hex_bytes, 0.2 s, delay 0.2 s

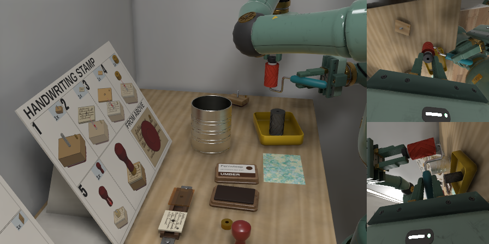R 319 417 1140, -96 0 -29, 0 100 1, 21. L 244 361 1184, 0 100 0, 85 0 -52, 24. Base. Camera 1361, -1 43 90, 100 1 0

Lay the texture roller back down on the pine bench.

800800800800800800FFD7FE80980581380880FFF0800800800
